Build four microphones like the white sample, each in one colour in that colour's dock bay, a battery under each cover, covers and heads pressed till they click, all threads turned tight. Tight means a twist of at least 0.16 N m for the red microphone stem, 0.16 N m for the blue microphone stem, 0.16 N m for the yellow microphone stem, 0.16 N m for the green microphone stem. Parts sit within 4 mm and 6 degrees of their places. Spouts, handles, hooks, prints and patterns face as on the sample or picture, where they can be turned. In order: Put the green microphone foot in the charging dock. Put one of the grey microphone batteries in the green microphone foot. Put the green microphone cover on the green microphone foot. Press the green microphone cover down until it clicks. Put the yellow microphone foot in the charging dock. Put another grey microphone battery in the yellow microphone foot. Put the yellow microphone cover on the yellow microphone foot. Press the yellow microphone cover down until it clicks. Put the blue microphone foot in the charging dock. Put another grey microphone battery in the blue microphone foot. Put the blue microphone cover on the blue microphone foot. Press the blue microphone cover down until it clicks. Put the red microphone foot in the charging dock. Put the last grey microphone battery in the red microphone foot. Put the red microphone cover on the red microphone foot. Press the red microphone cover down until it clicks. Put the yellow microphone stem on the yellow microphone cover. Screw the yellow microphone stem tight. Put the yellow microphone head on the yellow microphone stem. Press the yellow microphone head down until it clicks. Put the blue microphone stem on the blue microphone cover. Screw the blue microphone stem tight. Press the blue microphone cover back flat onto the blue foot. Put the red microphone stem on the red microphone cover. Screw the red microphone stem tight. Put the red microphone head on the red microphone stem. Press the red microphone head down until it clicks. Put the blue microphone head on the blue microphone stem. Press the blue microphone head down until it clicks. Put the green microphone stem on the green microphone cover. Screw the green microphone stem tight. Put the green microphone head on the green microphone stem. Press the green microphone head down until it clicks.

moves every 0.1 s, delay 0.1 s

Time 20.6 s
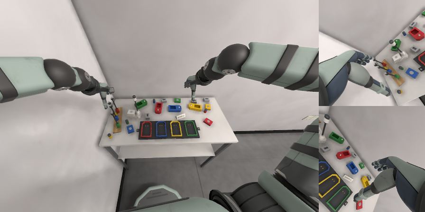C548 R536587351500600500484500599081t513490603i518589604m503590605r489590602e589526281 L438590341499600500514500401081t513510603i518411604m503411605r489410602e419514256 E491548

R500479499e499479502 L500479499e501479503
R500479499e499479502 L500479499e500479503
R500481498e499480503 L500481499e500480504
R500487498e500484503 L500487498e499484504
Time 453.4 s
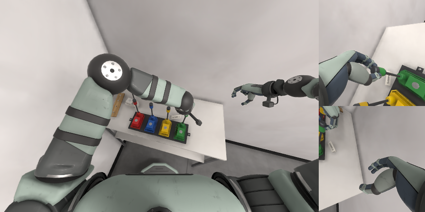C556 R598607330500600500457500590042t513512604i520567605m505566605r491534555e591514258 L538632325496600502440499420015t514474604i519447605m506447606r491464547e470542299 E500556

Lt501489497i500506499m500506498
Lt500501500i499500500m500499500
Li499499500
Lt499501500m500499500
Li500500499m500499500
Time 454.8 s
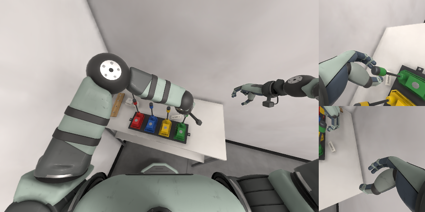C556 R598607330500600500457500590042t513512604i520567605m505566605r491534555e590514258 L538630325497600501440499420032t512483604i520438605m505438605r492466554e469541298 E500556

L499486499
L499489499500500499500
L500493499
hold
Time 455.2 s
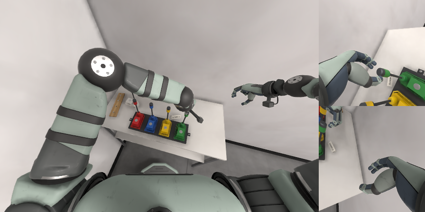C556 R598607330500600500457500590042t513512604i520567605m505566605r491534555e591514258 L538625325499600501440500420031t513482604i520439606m505439605r492466556e467538298 E500556

hold
hold
Lt500497500i500504500m500503500
Lt500494500i500508500m500507500
Lt500491500i500511500m500510500
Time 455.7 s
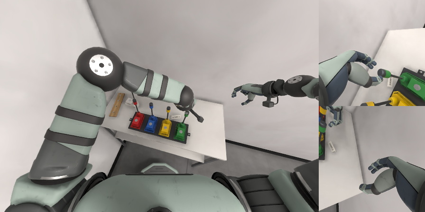C556 R598607330500600500457500590042t513512604i520567605m505566605r491534555e591514258 L538625325499600501440500420030t513482604i520440606m505439605r492466556e467538298 E500556

Lt500489500i500506500m500510500
Lt500496500i500506499m500505500
Lt500497500m500504500
Lt500501500i500502500m500501500
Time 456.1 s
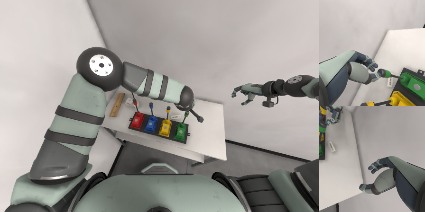C556 R598607330500600500457500590042t513512604i520567605m505566605r491534555e591514258 L538625325499600501440500420010t513472604i520449606m505450605r492466556e467538298 E500556

Lt501488496i499506498m499506497r500500499
Lt500499500i500500501m500501500r500501500
Lt500497499i500502499m500502499r500501500
Lt502484493i499508496m500508496r500500499
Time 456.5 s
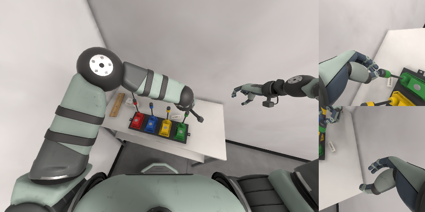C556 R598607330500600500457500590042t513512604i520567605m505566605r491534555e591514258 L538625325499600501440500420000t513466603i519454604m505454604r492466555e467538298 E500556

Lt500503501i500499500m500499501r500499500
L499502499t500498500i500501500m500501500
L499506499t500505502i500498501m500497502r500500497
L499508499t499504502i500498501m500497501r500500501
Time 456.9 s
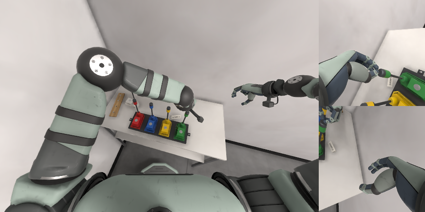C556 R598607330500600500457500590042t513512604i520567605m505566605r491534555e591514258 L538625325499600501440500420000t513466603i520454604m505455604r492466555e467538298 E500556

L499507500
L499506500r500500502
L498510499499499500500t500502501
L498513500t500503501
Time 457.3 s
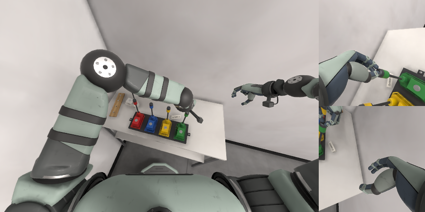C556 R598607331500600500457500590042t513512604i520567605m505566605r491534555e591514259 L539627326500600501440501420003t512468604i520452605m505452605r492466556e468539299 E500556

L498515500
L498517500t501504501
Lt501505501
L497513500
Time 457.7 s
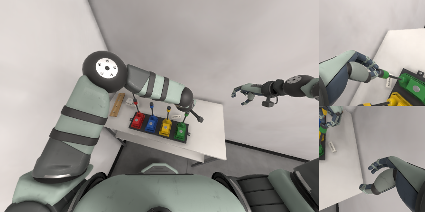C556 R598607331500600500457500590042t513512604i520567605m505566605r491534555e592515261 L540627327501600501441501419002t512467604i520452605m505452605r492466556e469540300 E500556

L497508499t501506502
L497501499500501501500t501504502i500501500
L497495499t501497499i500503499m500503499r500500499
L498492498t500501501i500499500m500500501r500501500
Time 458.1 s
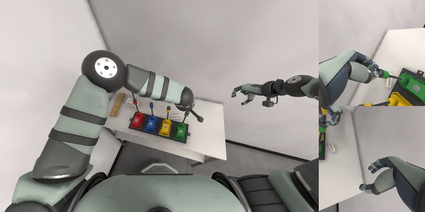C556 R598607331500600500457500590042t513512604i520567605m505566605r491534555e591515259 L539627326499600500441500419004t513468604i520452605m505452605r492466556e468539299 E500556

Li500499500m500499500r500501500
L498496497r500500501
Lm500499500
hold
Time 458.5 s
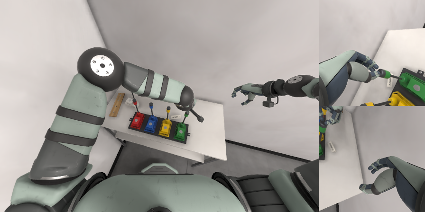C556 R598606330500600500457500590042t513512604i520567605m505566605r491534555e591514258 L539625326499600501440500420005t513469605i520452605m505452605r492467556e467538298 E500556

hold
hold
L499500499r500500499
L499499499
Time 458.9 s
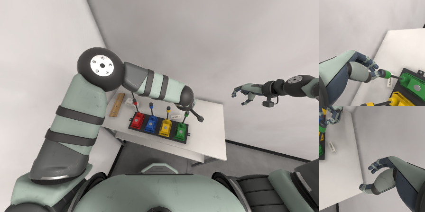C556 R598607330500600500457500590042t513512604i520567605m505566605r491534555e591514258 L539625326499600501440500420005t513470605i520452605m505451605r492466556e467538297 E500556

hold
hold
hold
L492489499500499500500t500503500i500496500m500497500
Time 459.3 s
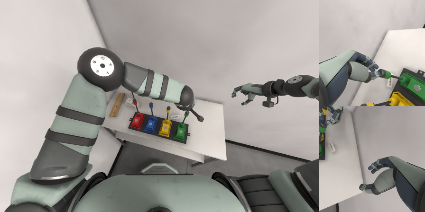C556 R598607330500600500457500590042t513512604i520567605m505566605r491534555e591514258 L539625326499600501440500420005t513470605i520452605m505451605r492466555e467538298 E500556

L483479500t500507500i500493500m500494500
L467475500500498500500t500510500i500490500m500491500e468484499
L451479500500498500500t500511500i500489500m500489500
L441483501500497500500t500512500i500488500m500488500
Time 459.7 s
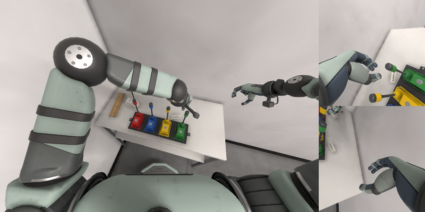C556 R598607330500600500457500590042t513512604i520567605m505566605r491534555e590514258 L529618326499600501442500418020t513477605i520445605m505445605r492466555e460533297 E500556

L439487501500497500500t500512500i500488500m500488500
L439490501500497500500t500512500i500488500m500488500
L440490501500497500500t500512500i500489500m500489500e443497489
L439491501500497501500e442501486
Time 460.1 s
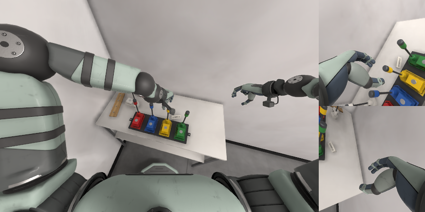C556 R598606330500600500457500590042t513512604i520567605m505566605r491534555e591514258 L505612327500600501446501416048t513490605i520430605m505430605r492466555e438527294 E500556

L439491501500497501500
L438491501
L439490501500497500500
L439490501500497500500
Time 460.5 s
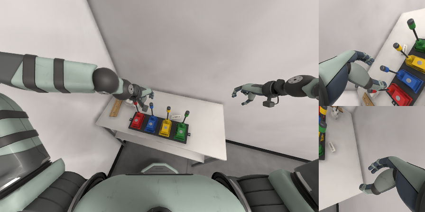C556 R598606330500600500457500590042t513512604i520567605m505566605r491534555e591514258 L481609328499600501448501414060t513497605i520425605m505425605r492466555e414528286 E500556

L439491501500497500500
L439492501500497501500e454522465
L439492501499497501500e459526465
L440494502499497500500
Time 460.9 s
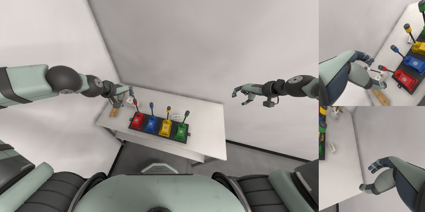C556 R598606330500600500457500590042t513512604i520567605m505566605r491534555e591514259 L456605329499600501452501412060t513497605i520425605m505425605r492466555e393535272 E500556

L442497502500497500500
L453503501
L466508500500498501500
L483507500
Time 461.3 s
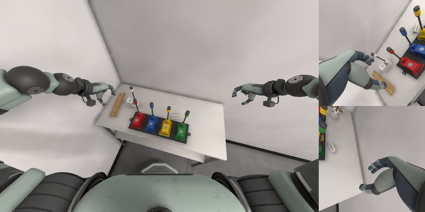C556 R598606331500600500457500590042t513512604i520567605m505566605r491534555e592514259 L435605331499600501455501411060t513497605i520425605m505425605r492466555e380546259 E500556

L494502500
hold
L501499498
hold
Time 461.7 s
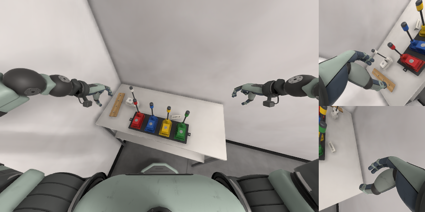C556 R598606331500600500457500590042t513512604i520567605m505566605r491534555e591514258 L432606331499600501456500410060t513497605i520425605m505425605r492466555e378549257 E500556

hold
hold
hold
hold
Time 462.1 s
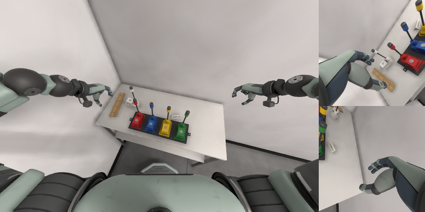C556 R598606331500600500457500590042t513512604i520567605m505566605r491534555e592514259 L432606331498600501456500410060t513497605i520425605m505425605r492466555e379549257 E500556

hold
hold
hold
hold
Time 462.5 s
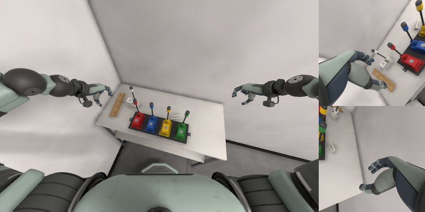C556 R598606331500600500457500590042t513512604i520567605m505566605r491534555e591514259 L432606331498600501456500410060t513497605i520425605m505425605r492466555e378549257 E500556

done
